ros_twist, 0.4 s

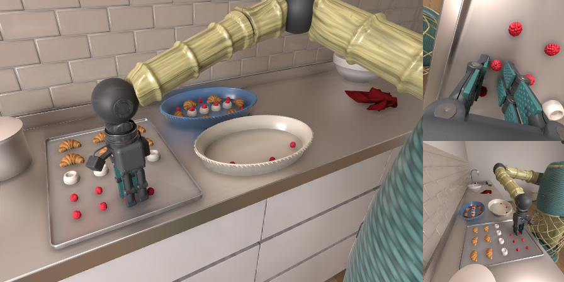R 615 210 24, 0 -1 -100, 100 0 0, 26. Base. Camera 107 366 475, 68 -51 -53, -60 -80 1

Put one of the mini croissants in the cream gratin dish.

twist: {linear: {x: 0.001, y: 0.000, z: -0.004}, angular: {x: 0.00, y: 0.00, z: 0.00}}
gripper: {position: 0.016}
cmd_vel: {linear: {x: 0.000, y: 0.000}, angular: {z: 0.000}}
